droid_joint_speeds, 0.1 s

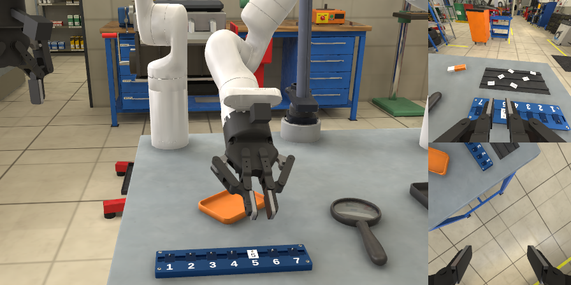R joints -8 20 25 101 -17 57 102, 471 -500 220, 12 4 -99, 88 -47 9, 85. L joints 62 60 -12 85 -95 -66 38, 508 -138 83, 83 14 -54, 19 -98 5, 19. Camera 1065 -184 385, -93 -3 -35, -4 100 0

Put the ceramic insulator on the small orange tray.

[0.00, 0.00, 0.00, 0.00, 0.00, 0.00, 0.00, 0.00, -0.05, 0.06, -0.01, 0.12, 0.22, 0.26, 0.15, 0.78]
